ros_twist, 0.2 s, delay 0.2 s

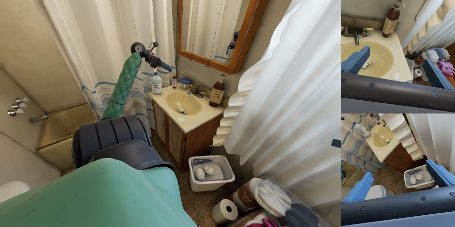R 613 -52 1136, 22 82 -53, 83 -44 -33, 110. L 503 717 1139, 74 -45 -50, -42 -89 18, 110. Camera 100 72 1413, 41 63 -66, 84 -54 0

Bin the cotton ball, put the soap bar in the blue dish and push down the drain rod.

right_twist: {linear: {x: -0.001, y: -0.003, z: 0.091}, angular: {x: 0.00, y: 0.00, z: 0.00}}
right_gripper: {position: 0.110}
left_twist: {linear: {x: -0.001, y: -0.003, z: 0.092}, angular: {x: 0.00, y: 0.00, z: 0.00}}
left_gripper: {position: 0.110}
